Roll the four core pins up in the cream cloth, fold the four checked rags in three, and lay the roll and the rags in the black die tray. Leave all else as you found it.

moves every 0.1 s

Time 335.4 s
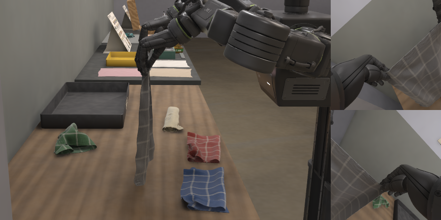C516 R485549588472596496405472487000t513539605i521544606m504540606r489538602l477540592e533498667 L487552534475597508596526490000t512458604i524457606m502456606r489462602l477460592e539524454

R505501501501504499500e503489493 L505488501493494504500e498468511
R504500501e502492495 Le501473508
L503495500
R502499501500501500500 L502498500499499500500
hold
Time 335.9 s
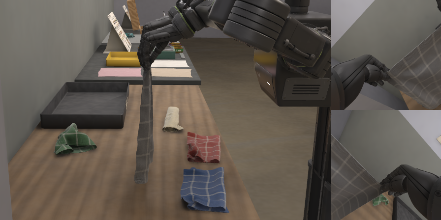C516 R486549588472596498404472490000t513539605i521544606m504540606r489538602l477540592e534495665 L488550534472596502596528493000t512458604i524457606m502456606r489462602l477460592e539515456

hold
hold
hold
hold
hold
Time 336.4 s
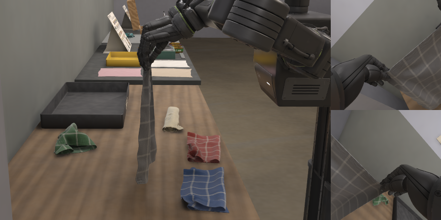C516 R486549588472596498404472490000t513539605i521544606m504540606r489538602l477540592e534495665 L488550534472596502596528493000t512458604i524457606m502456606r489462602l477460592e539514457

R501500500
hold
hold
hold
hold
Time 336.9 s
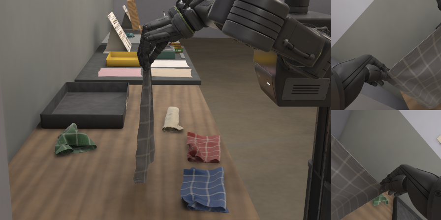C516 R486550588472596498404472490000t513539605i521544606m504540606r489538602l477540592e533495665 L488550534472596502596528493000t512458604i524457606m502456606r489462602l477460592e539514457

hold
hold
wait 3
R499505500e500498498 L499505500e500498501
R497511500501499500500e497500496 L497511500499499500500e499495503
R495517500e493503495 L494516500e497492506
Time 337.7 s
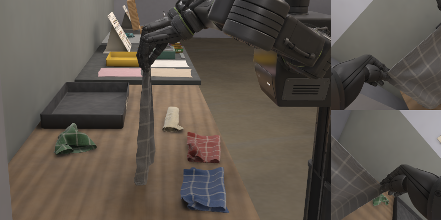C516 R486551588472596498404472490000t513539605i521544606m504540606r489538602l477540592e533495664 L488551534472596501596528494000t512458604i524457606m502456606r489462602l477460592e539514457

R492519499501498500500e490507496 L491518500498498500500e495491508
R488520500 L488520500e494492508
R485521500501499499500 L485520500499499499500e494494508
R481521500 L481521500e492499507
R479522499500500498500 L479521499500500498500
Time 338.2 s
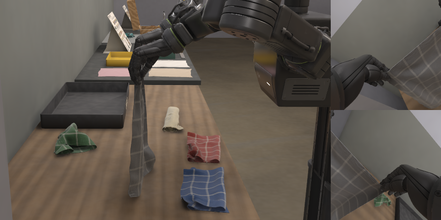C516 R480560588474596499404474487000t513539605i521544606m504540606r489538602l477540592e529499662 L482560534473596499596527495000t512458604i524457606m502456606r489462602l477460592e537511460

R478523499 L478523499
R478524499500500498500 L478524499500500498500
R477525499500500498500 L477525499500500498500
R478526499500500498500 L478526500500500498500
R478528499500500498500e485515490 L478527499500500498500
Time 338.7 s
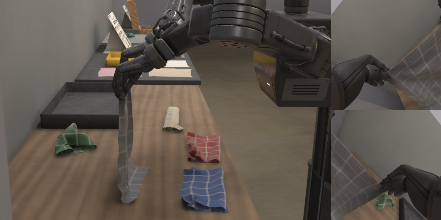C516 R470570587477597499404477487000t513539605i521544606m504540606r489538602l477540592e522505659 L472570533477597499597523495000t512458604i524457606m502456606r489462602l477460592e531516463

R479528500500500498500 L479528499500500498500
R479528500500500498500 L480528499500500498500
R480527500500500498500 L481528500500500498500
R482527499500500497500 L482527500501500497500
R483527499500500497500 L483527500501500497500
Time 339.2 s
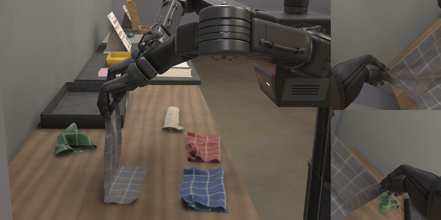C516 R461582587481598499403481487000t513539605i521544606m504540606r489538602l477540592e517512656 L463582533480598499598520495000t512458604i524457606m502456606r489462602l477460592e526522466

R485526499500500497500 L484526499500500497500
R486525500 L486525499500500498500
R487523500500500498500 L488523500500500498500
R489521500500500498500 L489521500500500498500
R490519500 L491519500500500498500
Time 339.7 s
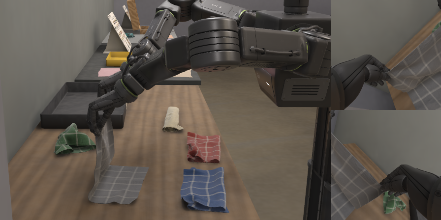C516 R455593587485599499402485487000t513539605i521544606m504540606r489538602l477540592e513519652 L457593533485599499599515495000t512458604i524457606m502456606r489462602l477460592e522528469

R492517500500501498500 L492516500
R495511500 L495511500
hold
hold
R502499500 L502499500
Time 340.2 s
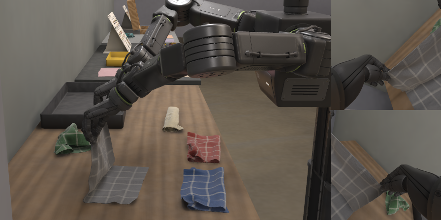C516 R452598587487599499402487488000t513539605i521544606m504540606r489538602l477540592e511522651 L454598533486599499599514495000t512458604i524457606m502456606r489462602l477460592e521531471

hold
hold
hold
hold
hold
hold
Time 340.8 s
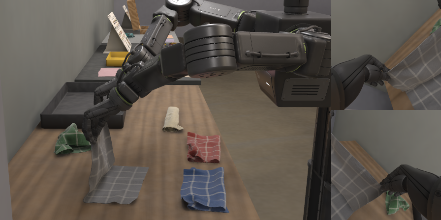C516 R452598587487599499402487488000t513539605i521544606m504540606r489538602l477540592e511522651 L454597533486599500599514495000t512458604i524457606m502456606r489462602l477460592e521531470

hold
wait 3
R507500500500501501500 L505500500500502500500
R512500499500503501500 L509500499500503500500e503498496
R519501498500505500500 L514501498500505499500e506498492
R523502498500506500500 L516501496500506499500e507499491
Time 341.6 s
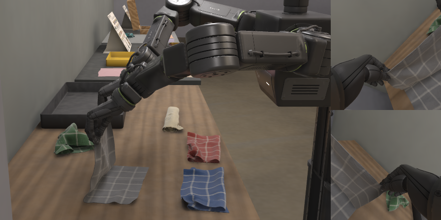C516 R456598586486599500401486492000t513539605i521544606m504540606r489538602l477540592e511522651 L457598532486599500599514491000t512458604i524457606m502456606r489462602l477460592e522530469

R527503497500506500500 L519503496500507500500e509499489
R528503498500507500500 L520504496500507500500
R529504498 L521505497
R529505498 L522505498
R528506498e499502499 L522506499
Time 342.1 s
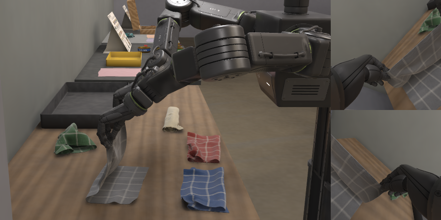C516 R468600585486599501401486498000t514539605i521544606m504540606r489538602l477540592e511523651 L465600531486599501598514484000t512458604i524457606m502456606r489462602l477460592e526531464

R526507498e498503496 L521506498
R523506498 L519505499
R519505499 L516505499
R512503500 L511503500
R507502500
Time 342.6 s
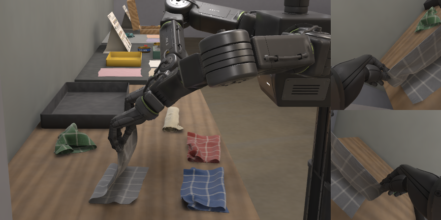C516 R475602584486599501401486498000t514539605i521544606m504540606r489538602l477540592e510524651 L472602530486599501598514484000t512458604i524457606m502456606r489462602l477460592e528533461

hold
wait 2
L501499500
L502499500
R506499500 L507500500
R512500500 L512500499
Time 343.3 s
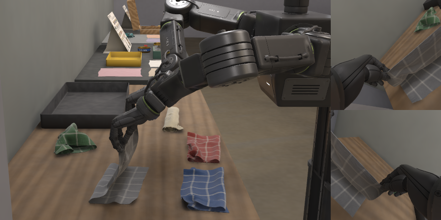C516 R476602584486599501401486498000t513539605i521544606m504540606r489538602l477540592e510524651 L473602530487599501598514484000t512458604i524457606m502456606r489462602l477460592e529533461

R516500500 L516501499
R519501499 L518501499
R518503499e498501495 L519503499
R518506499501500499500 L519506499500500499500
R517511499 L518512499500500498500
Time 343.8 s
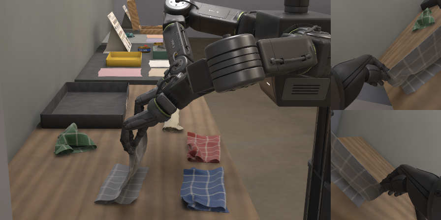C516 R483604584486599501401486498000t514539605i521544606m504540606r489538602l477540592e510525650 L480604530487599501598513484000t512458604i524457606m502456606r489462602l477460592e531534459

R517517499500500497500 L517517499500500497500e500506500
R514521499500501496500 L513521500499500497500
R510523500500501495500 L510522500499500496500
R506522501499500494500 L506522500499500494500
R503521501499500492500 L503521500499500492500
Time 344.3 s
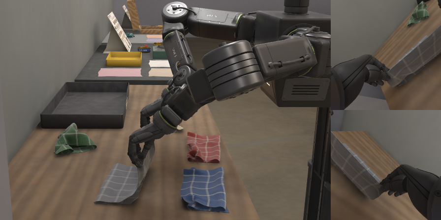C516 R488613583493600501400493499000t514539605i521544606m504540606r489538602l477540592e508531648 L484613529493600500598507484000t512458604i524457606m502456606r489462602l477460592e530538459

R501519501499500490500e500508500 L502520500499500490500
R500518501499500490500e499504498 L501518501499500489500
R498516501499500490500e499502498 L499516500500500489500
R496514501499500490500e500504501 L496513501500500489500
R493513501500500489500e500506501 L492512501499500489500
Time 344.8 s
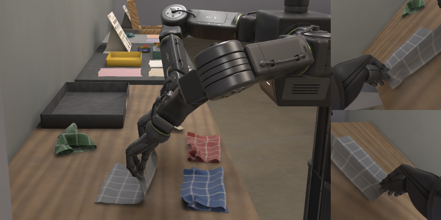C516 R488620584508600500400508499000t514539605i521545606m504540606r489538602l477540592e508533648 L484620529509600500598491484000t512458604i524457606m502456606r489462602l477460592e527538462

R489511501499500489500e501508503 L489510501499500490500
R486509501499500489500e501511503 L485509502499500490500
R483509502499500489500 L484510502499500489500
R482509502499500489500 L482509502499500489500
R481508502499500490500 L481509502499500489500
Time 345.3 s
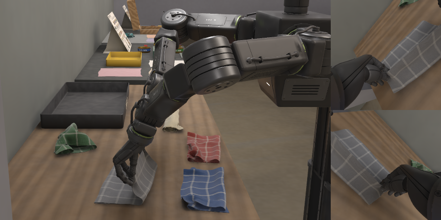C516 R481625584524597499403524499000t513539605i521545606m504540606r489538602l477540592e508537649 L478625530525597498596475484000t512458604i524457606m502456606r489462602l477460592e522537469

R482508502499500490500 L481508502500500490500
R482508502499500490500 L482508501499500490500e485503521
R483509502499500490500 L483509501499500491500e487505521
R484509501499500490500 L484509501499500491500e487507522
R485509501499500491500 L485509501499500491500
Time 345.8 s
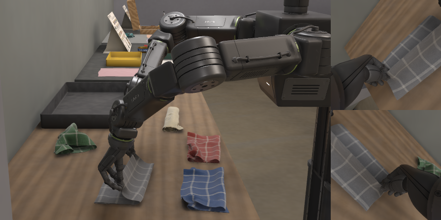C516 R474628585539592498408539498000t513540605i521545606m504540606r489538602l477540592e507539646 L470629530539592497591461484000t512458604i524457606m502456606r489462602l477460592e516539477

R485509501499500491500 L485508502500500491500
R486508502500500491500 L486508502500500491500
R486508501500500492500 L486508502500500492500
R487508501500500492500 L487508501499500492500
R487507501499500493500 L488507501499500493500
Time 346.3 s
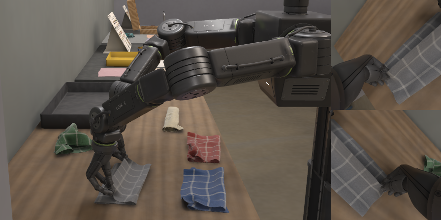C516 R468632585550586497414550498000t513540605i521545606m504540606r489538602l477540592e506544641 L464632531551586496585449485000t512458604i524457606m502456607r489462602l477460592e513544485

R488506501499500493500 L489506501499500493500
R489506502499500494500 L489506501500500494500
R491505501500501494500 L490505501500500495500
R492505501500501495500 L492505501500500496500
L495502500499500497500
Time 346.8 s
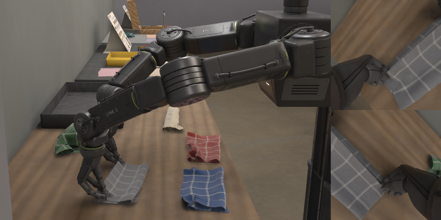C516 R463634585558581496419558498000t513540605i521545606m504540606r489538602l477540592e505550636 L460635531558581496580442485000t512458604i524457606m502456607r489462602l477460592e511550493

hold
hold
R501499501
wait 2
R502498500t502519491i495484493m500494496r500501500l500501500 L502499500t503482492i493512495m502508496r500499500
R503497500t501511495i496488495m500496497l500502500 L503498500t502491496i493509497m501506497r500498500l500499500
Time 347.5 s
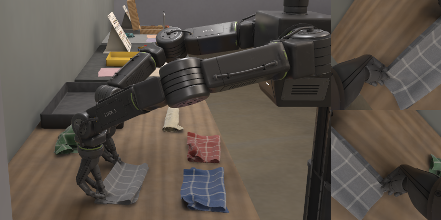C516 R463634585558581496419558498000t514540604i522545606m504540606r489538602l477540592e505551636 L459635531559581495580441485000t512458604i522456606m503456607r489462602l477460592e510551495

R504497500t499496499i497498498m500504498r500507500l500507500 L504497500t501506500i495500499m501499498r500493500l499493500
R504497501t499496501i497497499m500501499r500503500l499504500e499497499 L504496500t501506501i498503499m501503499r500496500l500496500
R504498501t500491500i498500498m500507499r500508500l499508500e499496498 L504497499t502512501i498498499m501497499r500492500l500493500
R503497501t500494500i497498498m500503499r500503500l500503500e500498500 L504497499t503509501i498499499m501500499r500498500l500498500
R503497500t500489499i497505498m500509499r500508500l500506500e501499501 Lt504514500i498493497m501493498r500493500l499494500
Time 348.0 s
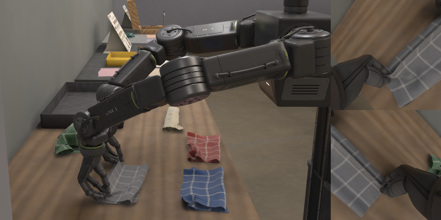C516 R464634586558581496419558498000t513533605i518546605m503546605r489546602l476548592e505549636 L460634531559581495580441485000t511467604i518455606m503455605r489454602l477453591e510550493

R502497500t500487498i498510498m500509500r500508500l500508500e499501498 L502497499t503516499i498484497m501488499r500491500l500492500
R495496500t500492500i500509500r500508500 L496497500t501512499i499479497m501487499
R487495501t500497500i501505501l500505500 L489496501t499503500i499482498m501490499l500494500
R483494501499499502500t500501501 L485494502500500501500t499497501m500495500l500497500
R483492501499500504500 L484493502500500503500t499496501i500497500m500498500
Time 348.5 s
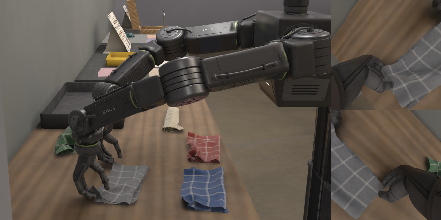C516 R460632586558582496418558497019t513523604i517555605m503555605r489555602l477556592e505549635 L456632531558581495580442485028t513478604i516434603m504440604r489445602l476444592e510551496

R486489501499500508500 L486491501500500506500i501508502m499503501
R489487501500500511500 L489489501500500509500i501511502m499505501
R493485501500500512500 L492486501500500511500i501510502m499505501e500485493
R494483501499499513500r500501500l500501500 L494485501500500512500i501506501
R495482501498497512500 L496484500500501512500
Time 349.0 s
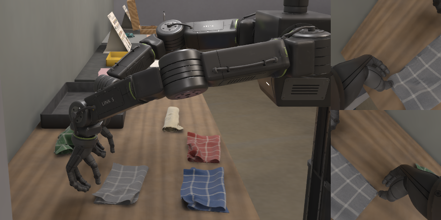C516 R455627586544590495410544497018t513524605i517555605m503555605r489555602l477556592e505545637 L451628532547588495587453485019t513476605i518445606m503445605r489445602l476444592e510547495

R497482501498494511500 L497483501501502511500i500501500r500499500l500499500
R498481502498491510500 L498482501502505510500
R498480502497489510500t500499500i500501500m500501500l500501500e503486513 L499481502503507510500t500501500i500499500m500499500r500499500
R498479502497487510500 L500481501504509510500
R499479502496487509500r500501500 L500479502505510510500r500499500l500499500
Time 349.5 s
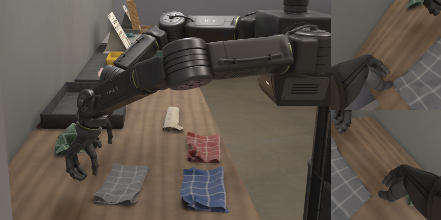C516 R453619587531595497406530482020t513523605i517555605m503556605r489556602l477558592e506538644 L449621532532594495591467476020t513477605i518445606m503445605r489444602l476443591e511540488

R499479502497487509500 L500479502505510510500
R499478502496487509500t500499500i500501500m500501500r500501500l500501500 L499478502505510510500t500501500i500499500m500499500r500499500
R499477502496487510500 L499478502505510510500
R500477503496487510500t500499500r500501500l500501500 L500477502504510509500r500499500l500499500
R500477503497487510500 L501477502504510509500
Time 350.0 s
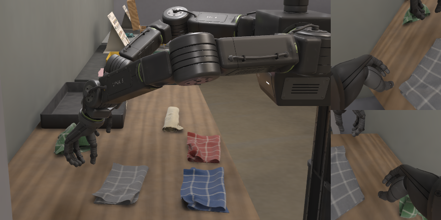C516 R451610588518598497408515463022t513522605i517556605m503557605r489557602l477558592e509534651 L448612533518598498590482461021t513478605i518444606m503444605r489443602l476442591e515536480

R500477503497487510500t500499500i500501500m500501500l500501500 L501476503504510509500t500501500i500499500m500499500e507492488
R500478503497488509500e507493514 L501477503505509510500e507493489
R500478503497488509500t500499500r500501500l500501500e508493513 L501476502505509510500r500499500l500499500e507494487
R501478503497488509500e508493513 L501476502505509509500t500501500e507495488
R501478503497488509500t500499500i500501500l500501500e508494513 L501476502504509509500i500499500m500499500
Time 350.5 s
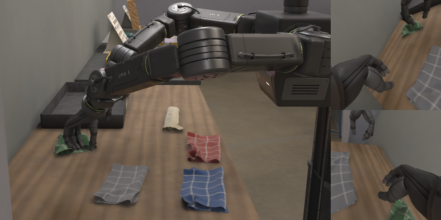C516 R450601589505600495415501447023t512521605i517557605m503558605r489558602l477560592e513531658 L448602534504600503585498448023t513479605i518443606m503443605r489442602l476441591e518533474

R501478502497488509500 L501477503504509508500
R501479503497489508500m500501500r500501500 L502478503504508508500t500501500r500499500l500499500
R502480503497490508500 L502479503504508508500
R502481503497490507500t500499500l500501500 L502479502503507508500
R502482503497491507500 L502481502503507507500
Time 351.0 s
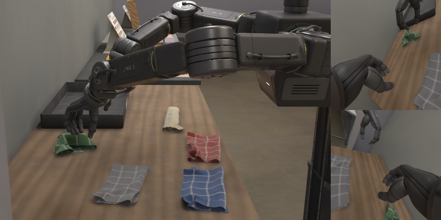C516 R450592590494599491426489434025t512520604i517558605m503558605r489559602l477560592e517529664 L447593535493599508578510439025t513479605i518442606m503442605r489441602l476440591e521531470

R501483502497492506500i500501500 L501481502503506506500t500501500i500499500
R501485502498493506500 L502483503503506505500
R501487502498494505500 L502486502502505505500
R502491501 L502490501
hold
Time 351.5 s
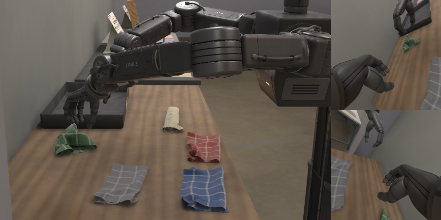C516 R450587591488598487433482428026t512520604i517559605m503559605r489559602l477561592e519530667 L447587536487598512573517434026t513480604i518441606m503442605r489441602l476440591e524531467

R502498500500499500500
hold
hold
hold
hold
B500496500
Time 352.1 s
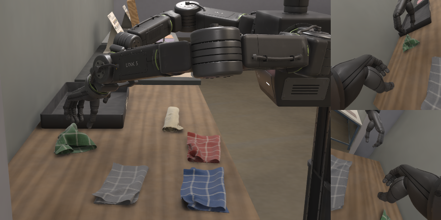C516 R450587591488598487433483428026t512520604i517559605m503559605r489559602l477561592e519530667 L447587536487598512573517434026t513480604i518441606m503442605r489441602l476440591e524531467

B500485500
B500471500
B499458500
R501501508 B499449500
B499446499
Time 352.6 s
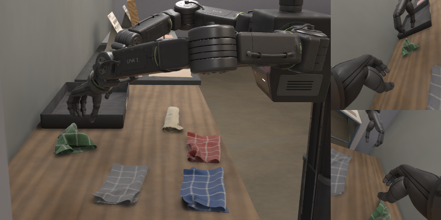C516 R450587607488598487433483428026t512520604i517559605m503559605r489559602l477561592e519530684 L447587553487598512573518434026t513480604i518441606m503442605r489441602l476440591e523531484

B499450499
B499458500
B500471500
B500486500
B502491500
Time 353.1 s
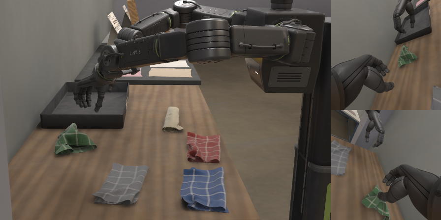C516 R449587628488598487433482428026t512520604i517559605m503559605r489559602l477561592e518530703 L446587573487599511573517433026t513480604i518441606m503442605r489441602l476440591e523531502

B507483500
B514468499
B518456499
B521448499
B521447498
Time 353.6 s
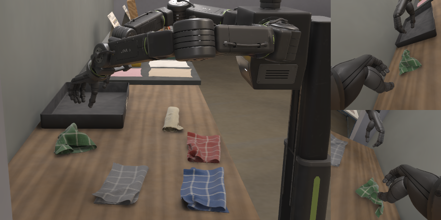C516 R441587645488598487433483428026t512520604i517559605m503559605r489559602l477561592e511530721 L438587590487598512572517433026t513480604i518441606m503442605r489441602l476440591e514531521

B520451498
B516461499
B510474500
hold
hold
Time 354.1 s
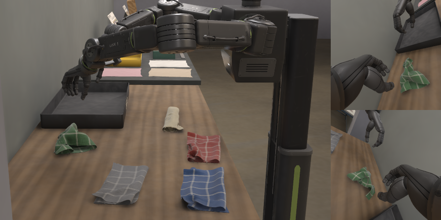C516 R434587663488598487433482428026t512520604i517559605m503559605r489559602l477561592e504529738 L431587609487599511572517433026t513480604i518441606m503442605r489441602l476440591e507531537

hold
hold
hold
hold
hold
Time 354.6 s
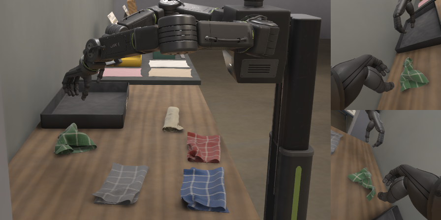C516 R434587662489598487432483428026t512520604i517559605m503559605r489559602l477561592e504530738 L431587607487598512572517433026t513480604i518441606m503442605r489441602l476440591e507531537

hold
hold
hold
hold
hold
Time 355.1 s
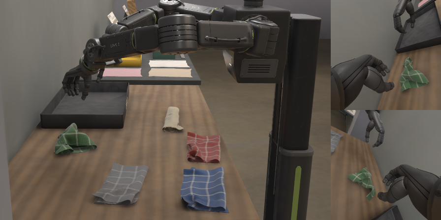C516 R434587662488598487432483428026t512520604i517559605m503559605r489559602l477561592e504530738 L431587607487598512572518433026t513480604i518441606m503442605r489441602l476440591e507531537

hold
R502504500e499506499 L502504500e499506501
R502512500e499514499 L502512500e499514501
R502522500e498522498 L502522500e498523502
R501529500e498528498 L501529500e498528502
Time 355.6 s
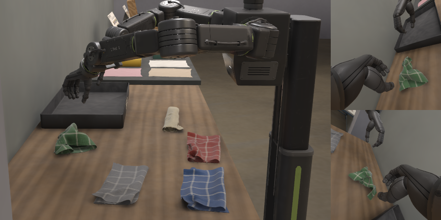C516 R434591662488598487433483428026t512520604i517559605m503559605r489559602l477561592e504533738 L431591607487598512572517433026t513480604i518441606m503442605r489441602l476440591e507534537

R501530500e498529498 L501530500e498529502
R501528500e498528498 L501528500e499528502
R501526499e499528498 L502526500e499528501
R502522499e499527499 L502522500e500527501
R502514500e500520499 L502514500e499519501
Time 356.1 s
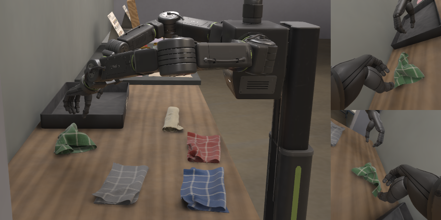C516 R434603662488598487433483428026t512520604i517559605m503559605r489559602l477561592e504545738 L431603607487598512572517433026t513480604i518441606m503442605r489441602l476440591e507546537

L501506500e499512501
Le499505501
hold
hold
hold
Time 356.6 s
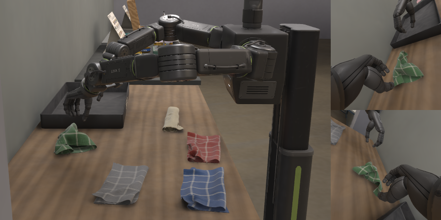C516 R434604662488598487432483428026t512520604i517559605m503559605r489559602l477561592e504547738 L431604607487598512572517433026t513480604i518441606m503442605r489441602l476440591e507548537

L497500500500497500500m500499500r500499500l500499500
L493501500500494501500t500502500i500499500m500498500r500498500l500498500
L489502500500491501500
L487504501500490501500t500502500i500498500m500498500r500498500l501498500
L486507501501488501500l501498500
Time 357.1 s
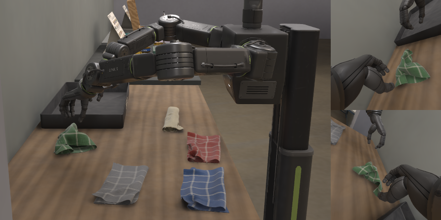C516 R434604662488598487432483428026t512520604i517559605m503559605r489559602l477561592e504547738 L427606607486598511578518441030t512482604i518440606m503440605r489439602l477438591e506548539

L485510501501487501500t500502500i500498500m500498500r500498500l500498500
L484514500501486501500i500498500l500498500
L485517500500485501500t500502500m501498500l500498500e488510516
L485521501500484501500t500502500i500498500m501498500r500498500l500498500e489514516
L486523502500484502500e489517516
